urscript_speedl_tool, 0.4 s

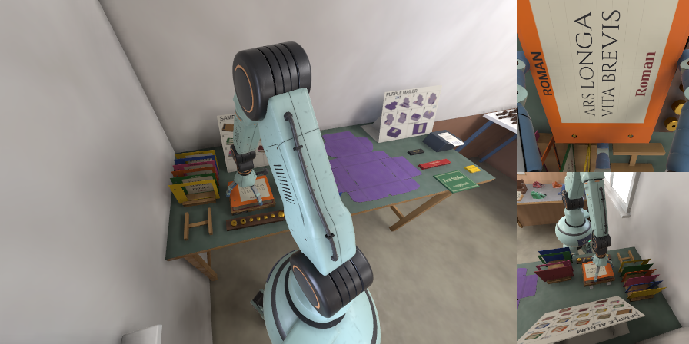R -54 672 454, 1 100 0, -28 0 -96, 142, tips 0 -89 143, 79 45 142, -76 44 143. Base. Head -43 50. Camera 731, 0 76 65, 100 0 0

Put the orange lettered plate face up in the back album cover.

speedl(in_tool([0.001, 0.000, 0.025, 0.00, 0.00, 0.00]), a=5)
rq_move(0)
set_thumb([0.003, 0.001, 0.001])
set_index([-0.003, 0.003, 0.000])
set_middle([0.000, 0.000, 0.000])
set_base([0.000, 0.000, 0.000])
set_head([0.00, 0.00])
